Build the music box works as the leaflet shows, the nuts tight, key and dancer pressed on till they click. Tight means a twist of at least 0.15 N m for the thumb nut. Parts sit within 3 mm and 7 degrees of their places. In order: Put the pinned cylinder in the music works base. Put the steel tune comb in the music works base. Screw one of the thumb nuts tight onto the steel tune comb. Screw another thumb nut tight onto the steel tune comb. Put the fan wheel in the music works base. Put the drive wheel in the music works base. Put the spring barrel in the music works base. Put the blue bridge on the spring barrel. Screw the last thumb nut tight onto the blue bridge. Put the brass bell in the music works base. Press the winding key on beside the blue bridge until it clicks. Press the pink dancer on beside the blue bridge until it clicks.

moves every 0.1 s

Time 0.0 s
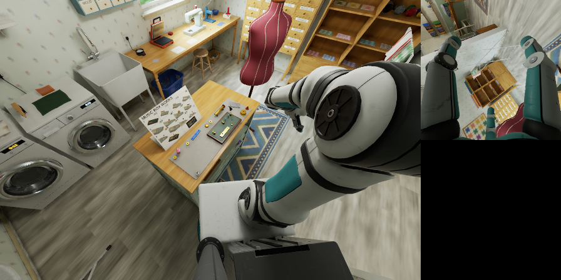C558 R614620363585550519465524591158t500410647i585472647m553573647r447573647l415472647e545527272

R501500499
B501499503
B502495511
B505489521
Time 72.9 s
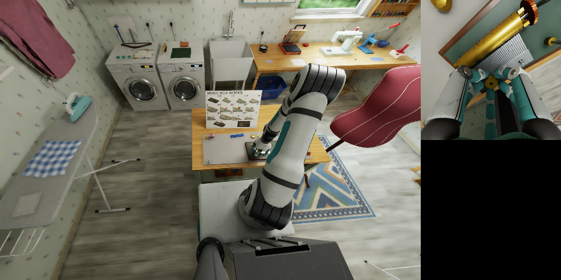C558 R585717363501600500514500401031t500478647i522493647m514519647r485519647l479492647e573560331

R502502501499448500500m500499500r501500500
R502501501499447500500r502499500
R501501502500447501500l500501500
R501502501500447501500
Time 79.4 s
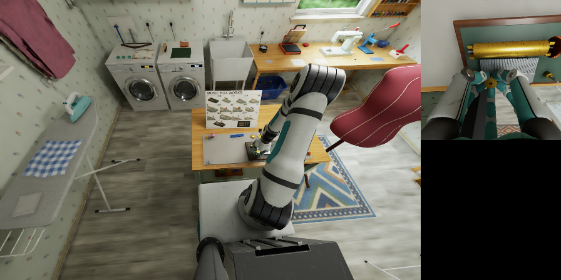C558 R585717363500600500556500417019t500482646i517496647m510514647r490514647l483495647e573560331

R501501502500536500500r507480488
R501501502500537501500i483506490l520506488
R501501502500538501500
R501501502500536500500i484507490r504478488
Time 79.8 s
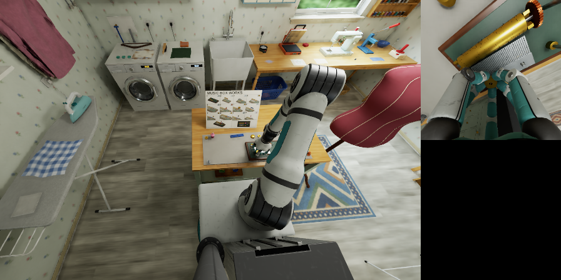C558 R585717363500600500505500400019t500483646i516494646m512512647r492516647l483495646e573560331

R501501502500522500500i485510490m484491491r503476487l520502488
R501501502500508500500i486512491m483493491r501475487l521499488
hold
Ri487514491m482494491l522497488
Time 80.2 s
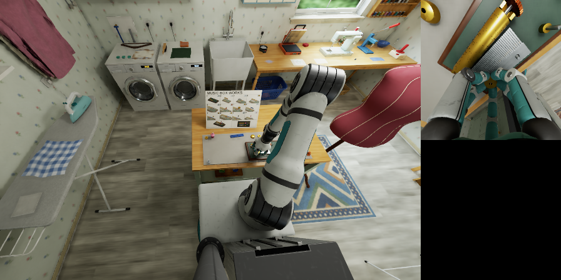C558 R585717363500600500485500401019t500483646i515493647m513512647r490514647l483497646e573560331

Rt500510495i489507494m489493494r507485491l517498492
Rt500503499i496503498m495498498r505496498l506500498
Rt500499500i500499500m500499500r503501500l498503500
Rt500499500m500500499r503502499l497503500
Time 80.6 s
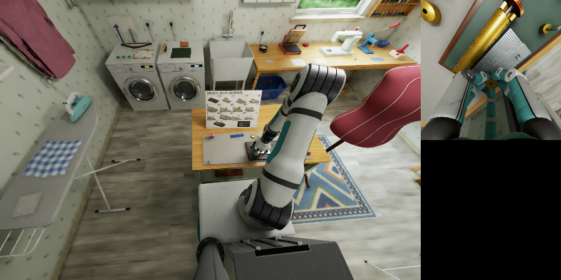C558 R585717363500600500485500401021t500483646i516493647m515512647r489516648l484492646e573560331

Rt500498500i501499499m499500499r502502499l497503500
Rm499501499l497503500
Rt500497500i503499499m500503499r500503499l496502500
Rt500496500i506499500m501506500r497504500l495499500
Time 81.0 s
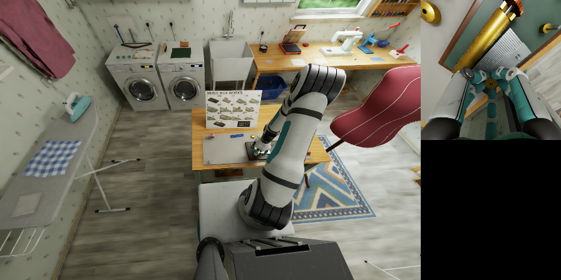C558 R585717363500600500485500401024t500481646i518492646m515513647r491518647l480496646e573560331

Rt500496500i505500500m500507500r496503500l497498500
Rt500497500m499505500r496501500
Rm499502500r498499500l500498500
Ri501501500m499500500l500499500
hold
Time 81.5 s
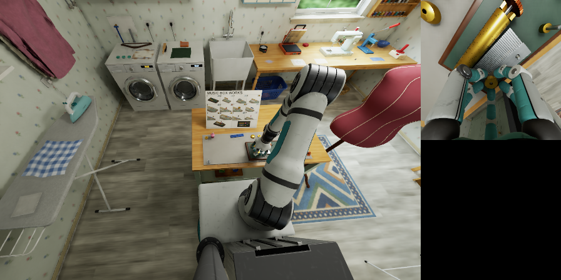C558 R585717363500600500485500401032t500476646i523492646m515519646r486520647l478493646e573560331

hold
R501496501
R501490502500498500500t500498500i502499500m501502500r498501500l498499500
R503485507500485500500t500497500l497499500
R505484513500471500500
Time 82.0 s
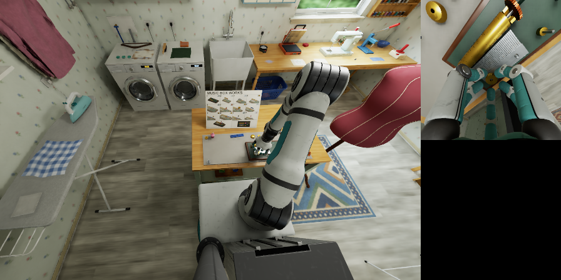C558 R585713364500600500494500400034t500475646i524492646m515520646r485520647l476493646e572557329

R507488519500459500500r499501500
R508495521499452500500
R508499521499450500500
R508500521500449500500
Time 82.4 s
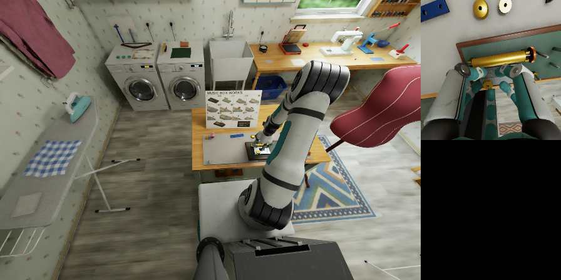C558 R588709372500600500558500418037t500473646i525492646m515521646r484521647l475492646e572558329

R508500521500449500500
R508501522500449500500
R508502522500449501500
R508502522500449501500
